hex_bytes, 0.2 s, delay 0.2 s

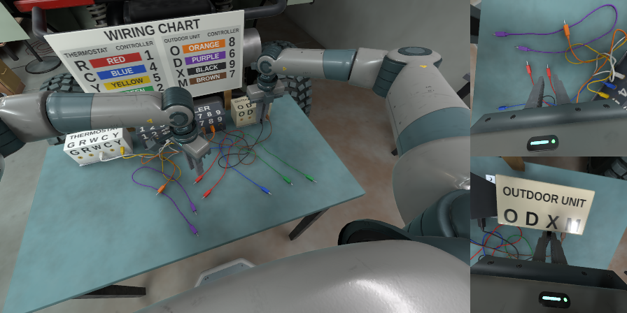R 107 587 609, -1 100 5, 95 0 31, 11. L -129 556 344, 0 100 0, -76 0 65, 25. Base. Camera 634, 0 82 58, 100 0 0

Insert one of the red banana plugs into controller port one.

8177FF802800800800FFF800800800800800800CEE800800800
